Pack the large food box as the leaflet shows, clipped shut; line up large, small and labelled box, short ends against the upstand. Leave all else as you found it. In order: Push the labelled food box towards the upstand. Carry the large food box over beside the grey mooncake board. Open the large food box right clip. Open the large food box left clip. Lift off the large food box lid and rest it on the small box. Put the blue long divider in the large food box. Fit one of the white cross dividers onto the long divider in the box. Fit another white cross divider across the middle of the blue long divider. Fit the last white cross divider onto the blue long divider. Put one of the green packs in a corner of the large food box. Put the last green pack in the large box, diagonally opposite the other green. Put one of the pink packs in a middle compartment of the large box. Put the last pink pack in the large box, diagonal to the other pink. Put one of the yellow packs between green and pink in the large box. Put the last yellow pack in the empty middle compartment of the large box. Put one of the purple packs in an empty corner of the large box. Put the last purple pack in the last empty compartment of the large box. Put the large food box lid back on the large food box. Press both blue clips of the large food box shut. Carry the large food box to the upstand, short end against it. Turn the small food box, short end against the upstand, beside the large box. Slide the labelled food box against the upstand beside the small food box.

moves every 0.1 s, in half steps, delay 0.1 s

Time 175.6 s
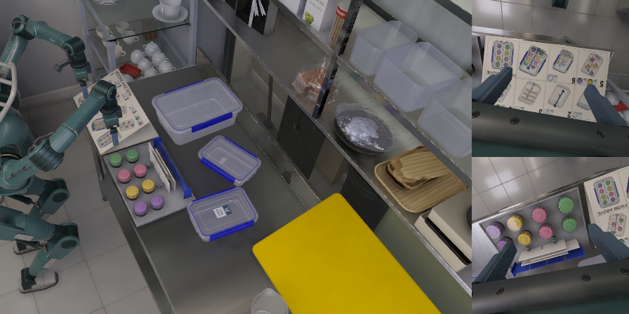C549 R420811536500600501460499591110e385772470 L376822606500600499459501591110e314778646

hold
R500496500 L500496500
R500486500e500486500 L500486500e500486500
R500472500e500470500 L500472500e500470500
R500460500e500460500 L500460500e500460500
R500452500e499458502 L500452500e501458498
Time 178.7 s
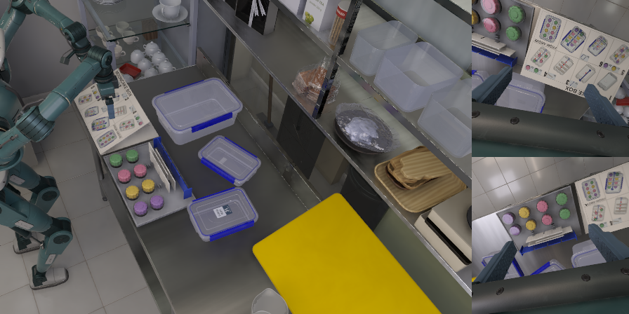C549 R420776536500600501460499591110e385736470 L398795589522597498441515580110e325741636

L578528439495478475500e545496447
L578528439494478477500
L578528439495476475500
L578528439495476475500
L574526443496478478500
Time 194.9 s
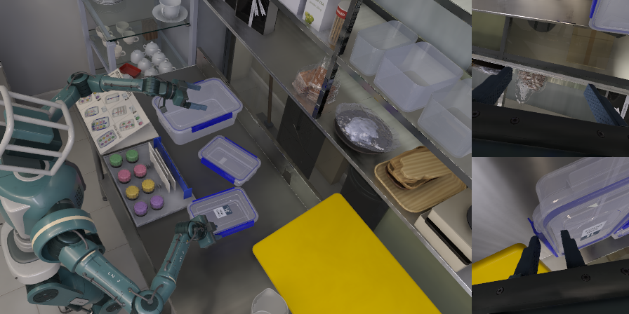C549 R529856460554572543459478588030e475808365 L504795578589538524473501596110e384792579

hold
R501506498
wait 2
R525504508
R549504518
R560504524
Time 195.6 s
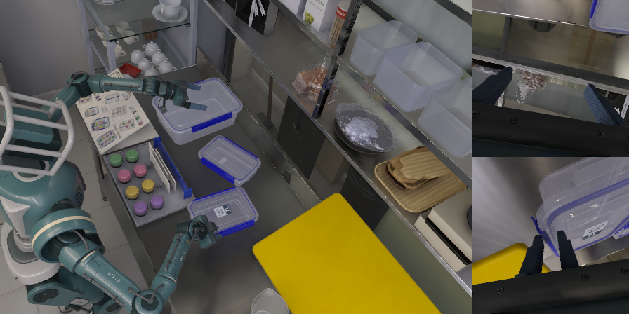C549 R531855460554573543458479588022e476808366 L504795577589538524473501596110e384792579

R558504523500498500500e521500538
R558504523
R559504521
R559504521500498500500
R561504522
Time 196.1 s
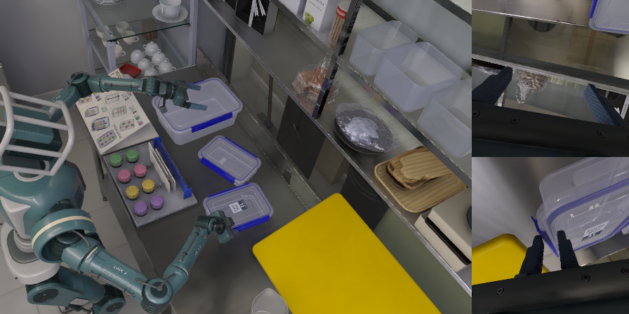C549 R546855466553573543458479588022e482809377 L504795577589539524473501596110e384792579

R562504523498496499500
R562504523498496499500
R562504523500496500500
R561504522500496500500
R560502524501496498500
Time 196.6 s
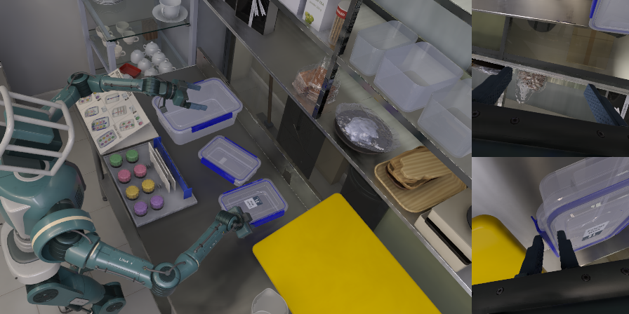C549 R562856472551573545454479586022e486810390 L504795577589539524473501596110e384792579

R558502523
R537502515500498500500
R513502505
R503502499
hold
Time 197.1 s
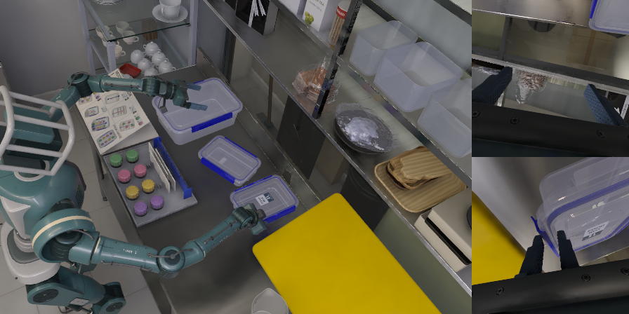C549 R573856476550573546452479585022e488810403 L505795578589539524473501596110e384792579

R500502500500500500512
hold
hold
hold
hold
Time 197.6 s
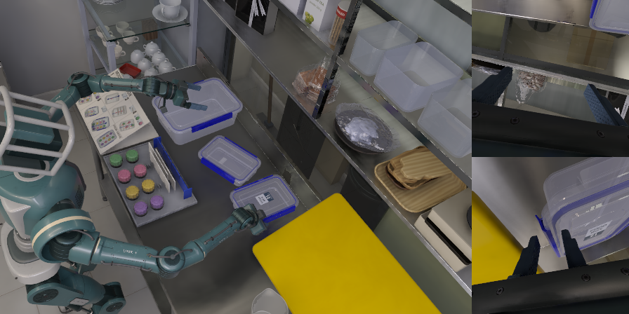C549 R573856476550573546452479585034e488810403 L505795577589539524473501596110e384792579

hold
R500480500e501484494 L501530471493492510460
R495460504500500500512 L502560443486484520460
R469446518497500496500 L504570430481482524460
R439444532495498497500 L503568432481482524460
R425438540495496497500 L501570433483482525460
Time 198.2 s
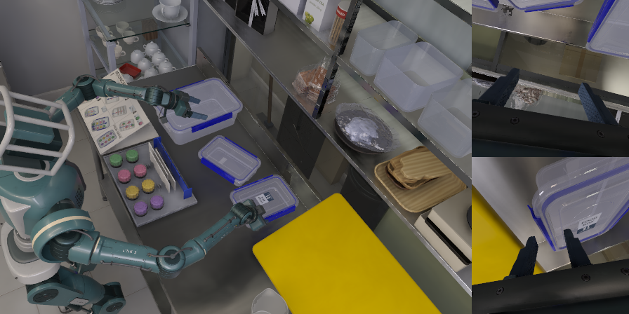C549 R570849478551573546452480585045e488806401 L505806568581551528464506593086e391793576

R424438544493496496500 L500570430483482525500e553504466
R424440544493496496500 L500570430481482524500e552504464
R424438544495496497500 L500564435482482522500
R424438544495496497500e504464513 L500540460490488515500
R427440541495496497500e503462520
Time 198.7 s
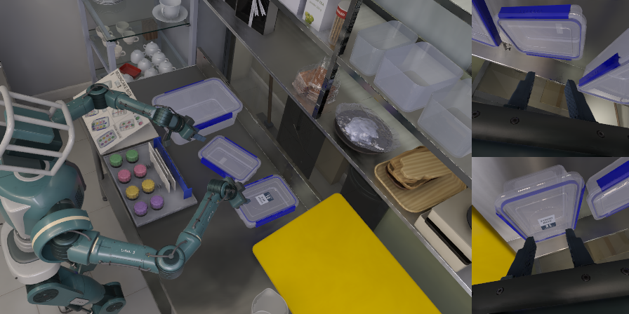C549 R550832490552574544448486584046e489799398 L505824549563572530447511584046e405796567

R453464526496496498500e502480514
R486488511498498499500e501494507 L499498502
Re500504504
R503502499
hold
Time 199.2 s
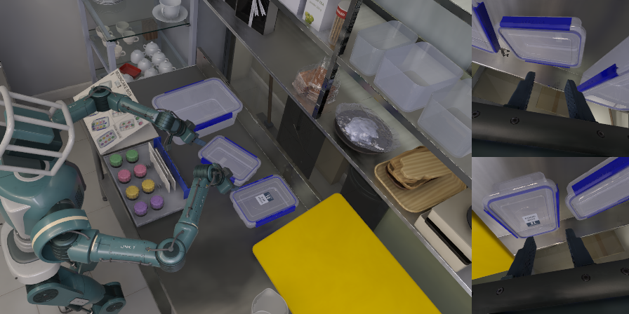C549 R540824496552574543446490584046e489794401 L505826548560574531445510583046e406796565

hold
B500501500
B500504500
B501508500
B501512500
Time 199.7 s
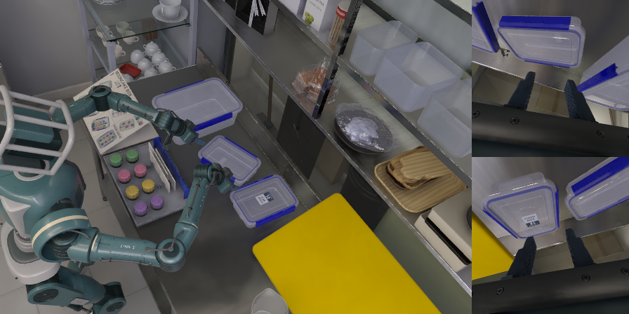C549 R539824496552574543446489583046e489795402 L505825548560574531445510583046e406796566

B501516500
B501519500
B501521500
B501523500
B501526500
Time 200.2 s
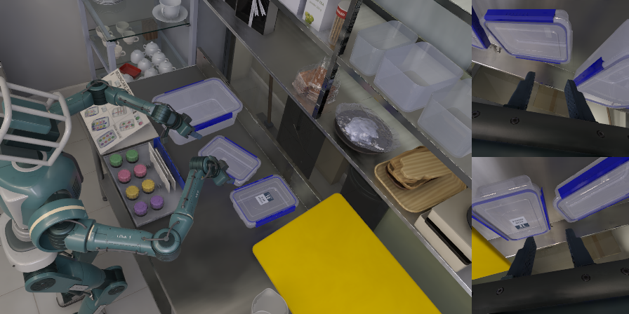C549 R535824505552574543446490583046e485795410 L500825557560574531445510583046e402796574

B501529499
B502531499
B502533500
B502535500
B502536500
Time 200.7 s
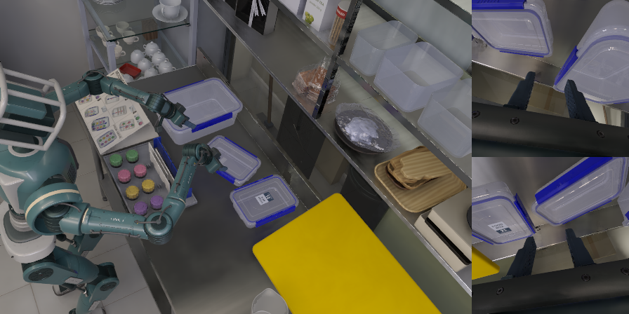C549 R528824520552574543446490584046e478795424 L493825572560574531445510583046e395796588

B502537500
B502538500
B502539500
B502539500
B502539499
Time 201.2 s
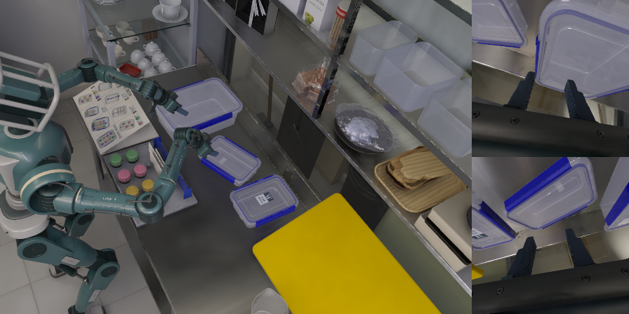C549 R518824538552574543446490584046e469795442 L484825591560574531445510583046e386796607

B502539499
B502538500
B502537500
B502536500
B502535500
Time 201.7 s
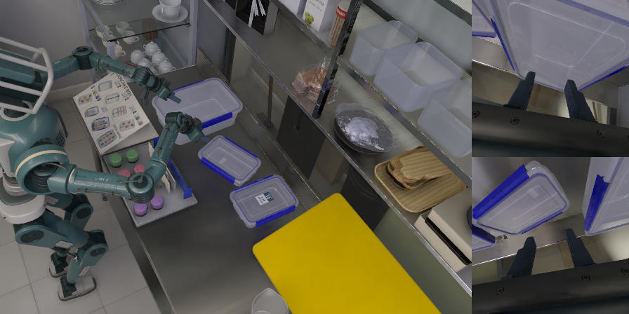C549 R509824557552574543446490584046e459795461 L474825609561574531445510583046e377796625

B501532500
B501530500
B501528500
B502526499
B502523499
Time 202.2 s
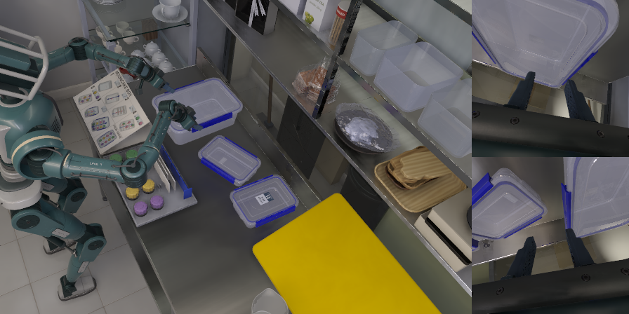C549 R501824572552574543446490584046e451795476 L467825624561574531445510583046e369796641

B501520500
B500517500
B500514500
B501510500
B501507500
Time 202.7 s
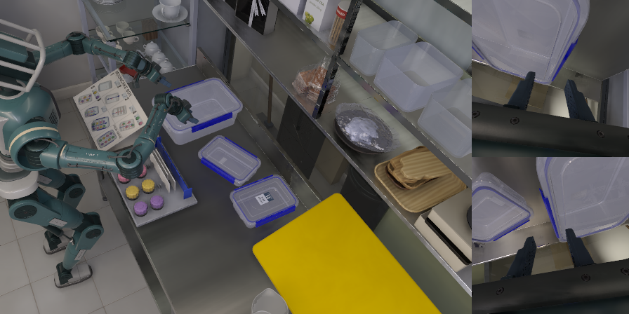C549 R497824580552574543446490584046e446795485 L462825632561573530446510583046e364796650

B500504500
hold
hold
hold
hold
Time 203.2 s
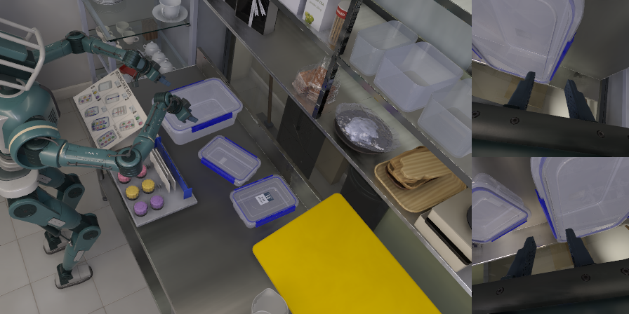C549 R496824581552574543446490584046e446795487 L462825634561574530446510583046e363796652

hold
R526514520 L526516520
R554530539 L551532542
R563538548 L561542552
R563532548 L562540550500498500500
R561530547 L560538546
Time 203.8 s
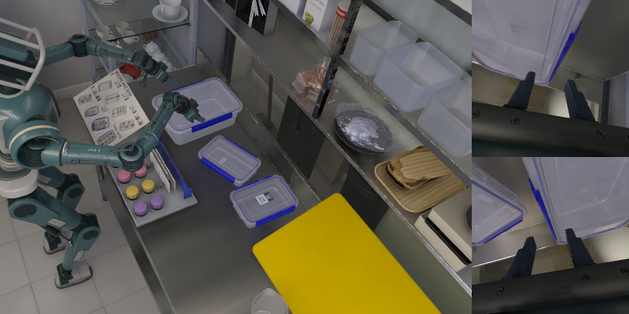C549 R506829588552574542446489584046e446797497 L471831641560574530445510583046e367798648

R560532546501498498500 L558540545
R545538534 L543544535
R528540521 L527544523
R513530509 L512538511
R504518505 L504526502501500498464
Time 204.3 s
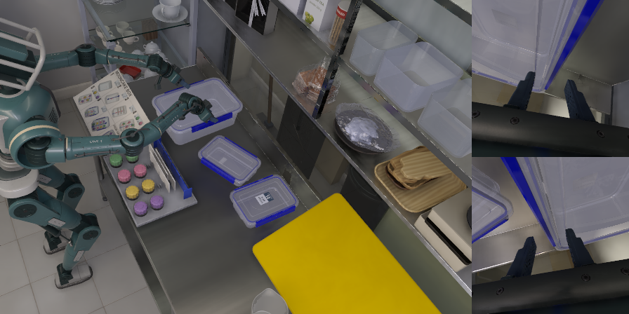C549 R519840598551574543446489583046e442801516 L483842651560574531445510583046e375803638

R500514500 L500514500
R500514500
R502510501
hold
hold
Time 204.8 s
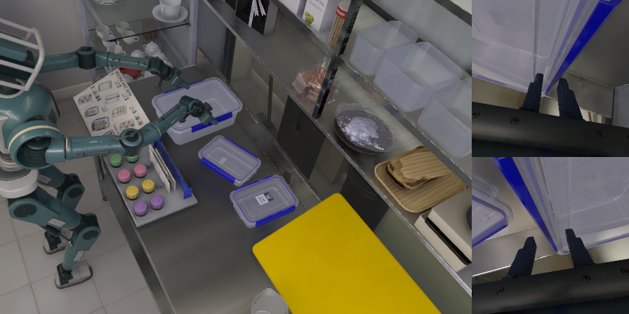C549 R519843598552574543446490583046e442803517 L484844651561573531445511583022e376804637

R501506503500500500464
hold
R502506501
hold
hold
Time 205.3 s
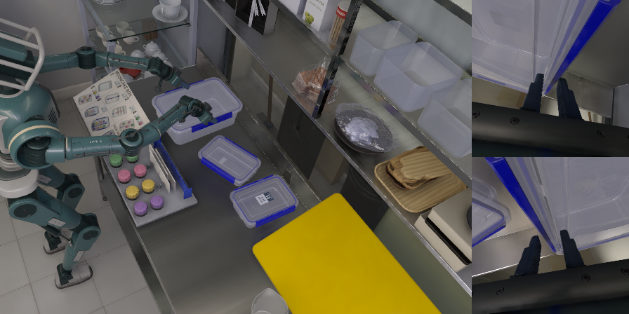C549 R519843598552573544446489583027e442803517 L484844651561573531445511583022e376804637

hold
hold
hold
R502484501 L500488500e502486501
R499462502 L500460496e505468503
R494430499e507458495 L496428494e503460508
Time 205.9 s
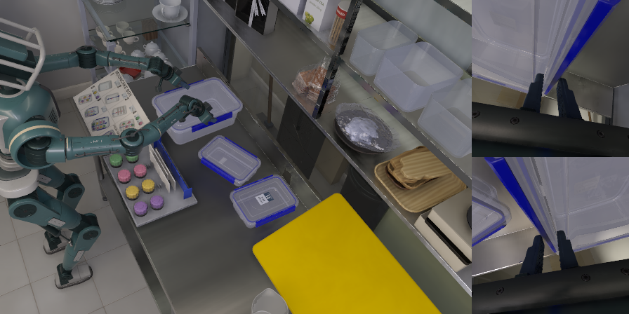C549 R519841598552574543446490583021e442802517 L484843651560573531445510583022e376803637

R487412498 L489410490
R487406498 L489406490
R488410496500502500500 L491408491
R489410495 L492410489
R488412489 L490410484
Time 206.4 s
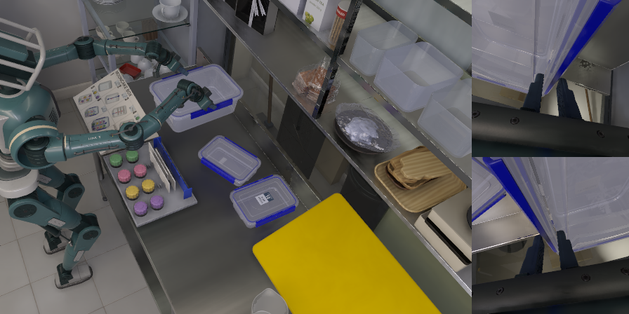C549 R517819597552574542446490584021e443791515 L482820650560574531444510583022e375793639

R479430467500504500500 L485428463498504499500
R469452442500506500500 L483448442499508497500
R466476422502508501500e513492404 L482472426499510497500e492486512
R467492420502508501500 L485490425499510497500
R476500450 L490498450498508499500
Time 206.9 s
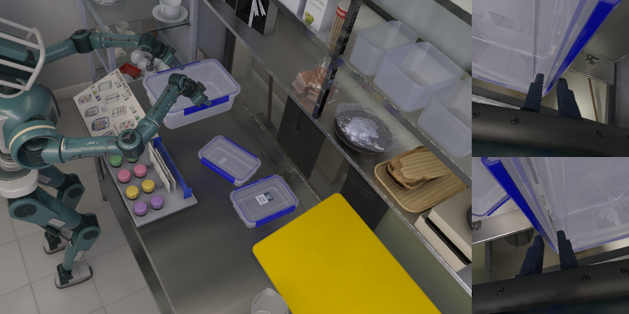C549 R510805583554574540450490586021e445785500 L478806637561574529448509585022e374785639

R490502484499502502500 L497500480
hold
hold
hold
hold
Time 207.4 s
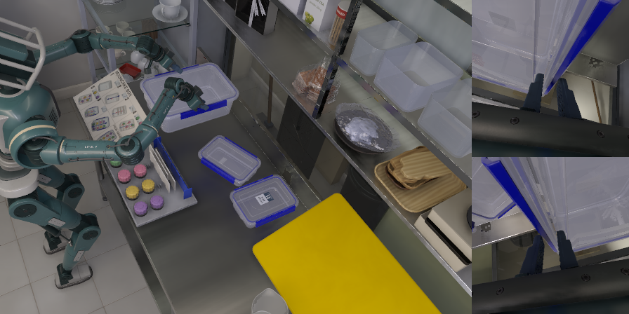C549 R508805579555574539452490587021e446785493 L477807633561574528449509586022e374785640

B500499500
B499498500
B498496500
R496500503 B498495500
L499496497 B497494500
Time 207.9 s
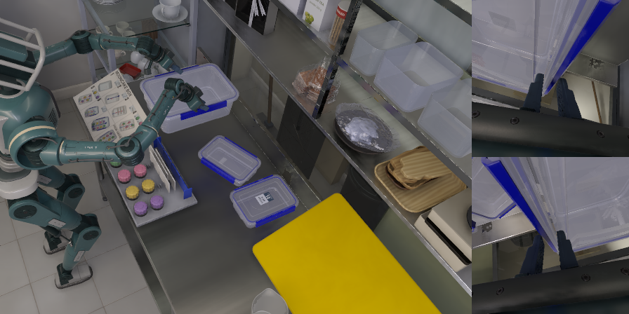C549 R508805577555574539452490587021e446785492 L477807632561574528449509586022e374785639

B496493500
B496492500
B496492500
B496492500
R498500504 B496491500
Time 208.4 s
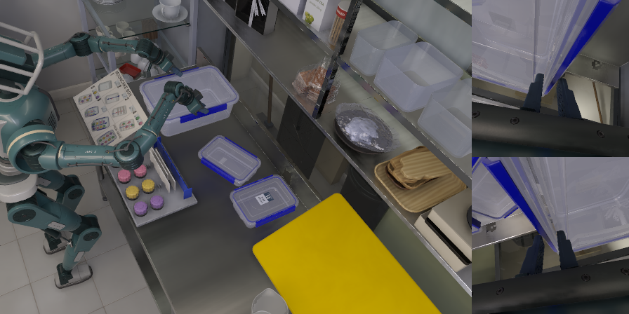C549 R509805573555574539452490587021e446785487 L477807627561574528449509586022e374785634

B496490500
B496491500
B496492500
B496492500
B496493500
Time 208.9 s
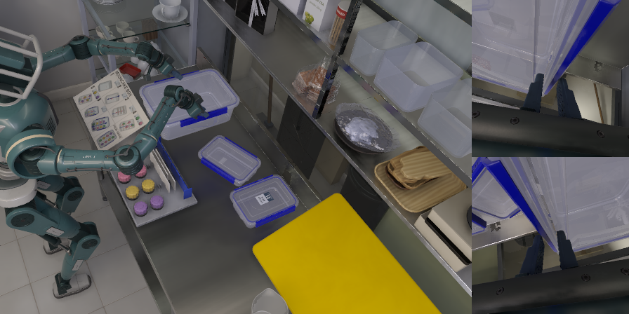C549 R509805568555574539452490587021e446785482 L477807622561574528449509586022e375785629

B497494500
B498495500
B498496500
hold
hold
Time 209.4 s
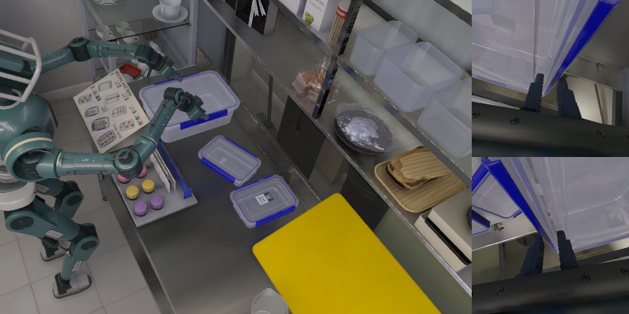C549 R509805564555574539452490587021e446785479 L478807619561574528449509586022e375785626

B500499500
B499497500
B498496500
B498495500
B497494500
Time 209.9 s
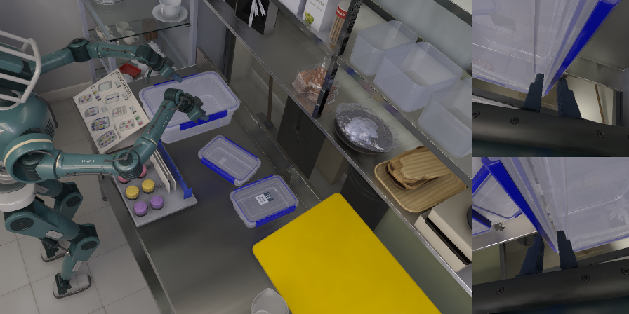C549 R509805563555574539452490587021e447785477 L478807617561574528449509586022e375785624

B496493501
B496492501
B496492500
B496491500
B496491500
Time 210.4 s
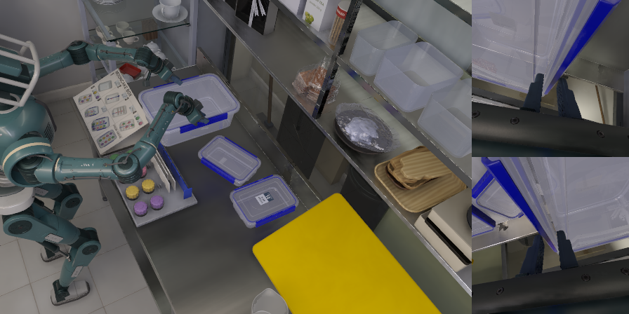C549 R509805559555574539452490587021e447785473 L478807613561574528449509586022e375785620

B496491500
B496491500
B496491500
B496492500
B496494500
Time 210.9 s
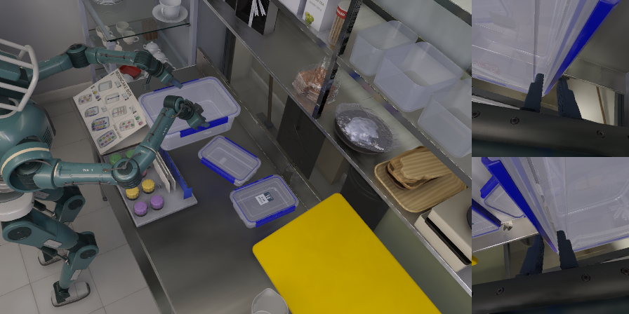C549 R510805553555574539451490587021e447785468 L478807607561574528449509586022e376785615

B497495500
B498496500
B499497500
hold
B500499500
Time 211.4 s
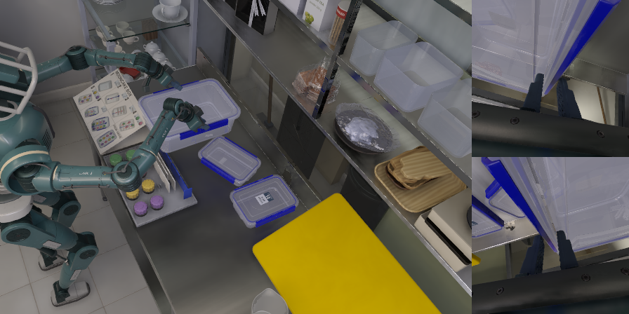C549 R510805551555574539451490587021e447785465 L478807605561574528449509586022e376785612

B499497500
B497494500
B495491500
B494488500
B493485500
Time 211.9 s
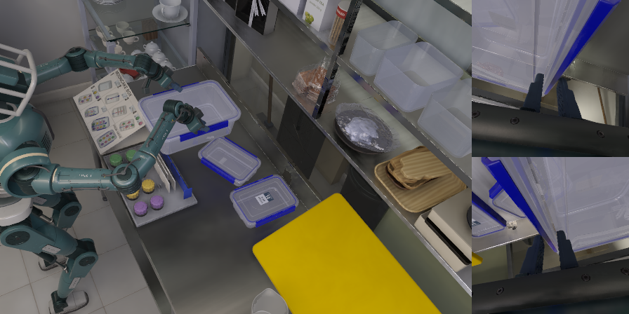C549 R510805548555574539451490587021e448785462 L479807602561574528449509586022e376785609

B491482500
B490479500
B489477500
B488475500
B487473500
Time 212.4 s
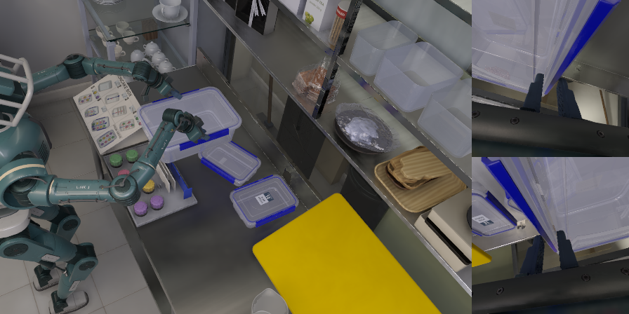C549 R511805535555574539451490587021e448785451 L479807590561574528449509586022e377785598

B486470501
L500496496 B485468501
B484467500
B483465500
B483464500
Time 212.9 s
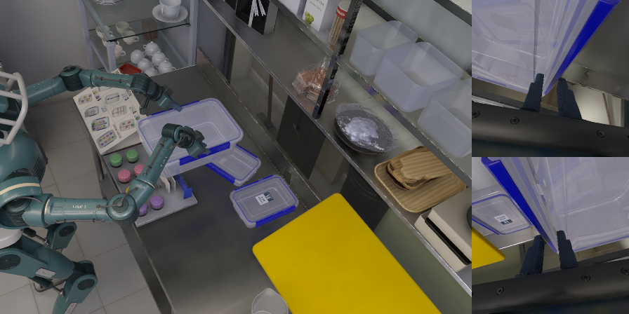C549 R512805517555574539451490587021e450785433 L481807571561574528449509586022e378785579

B482463500
B481462500
B481461501
B481461501
B481461500
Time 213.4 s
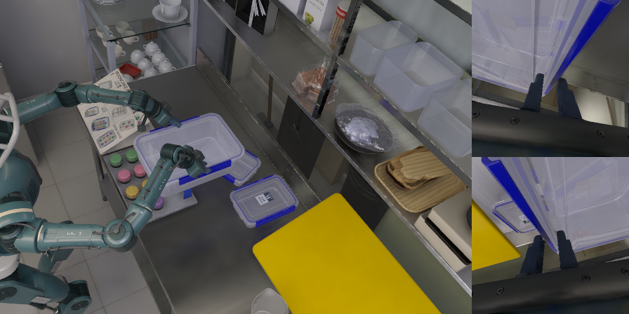C549 R514805494554574539451490587021e451785410 L482806548561574528449509586022e379785557

B481461500
B482461500
B482461500
B482462500
B482464500
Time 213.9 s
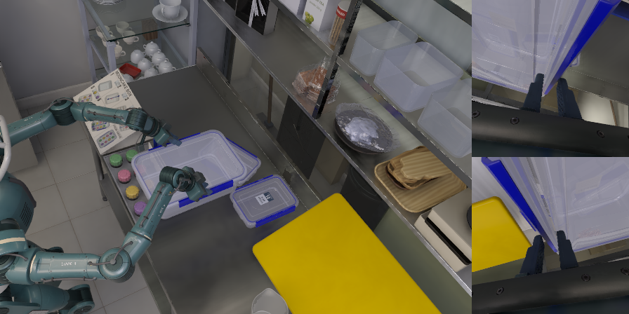C549 R516805470554574539451490587021e453785386 L484807524561574528449509586022e381785533

B483465501
B484467501
B485468500
B486470500
B486471500
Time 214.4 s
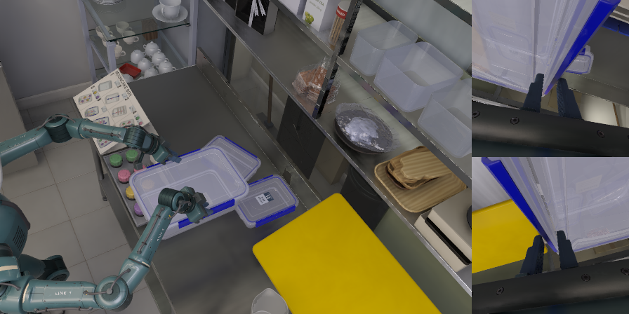C549 R517805450554574539451490587021e455785366 L485807504561574528449509586022e382785512

B487474500
B489477500
B490479500
B491482500
B493485500
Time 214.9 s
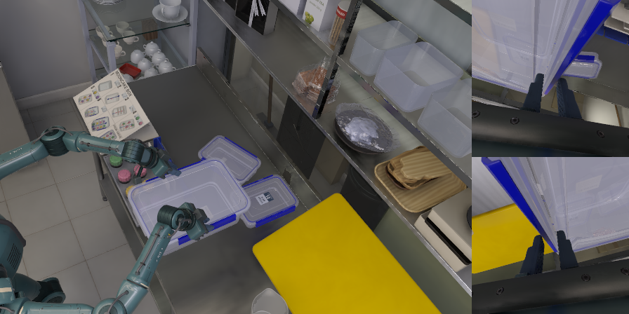C549 R518805436554574539451490587021e456785351 L486807490561574528449509586022e383785497

B494488500
B496490500
B497493500
hold
hold
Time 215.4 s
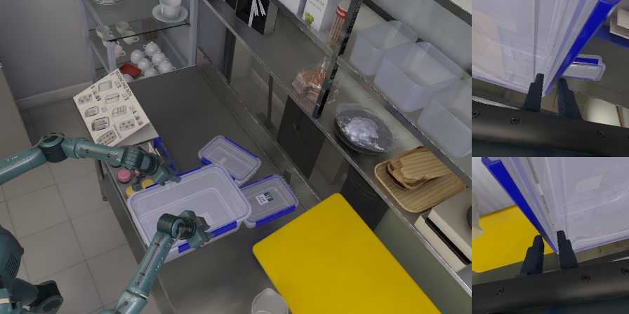C549 R519805429554574539451490587021e456785344 L487807483561574529449509586022e384785490

hold
hold
hold
R498500499 L498498499500500500500
hold
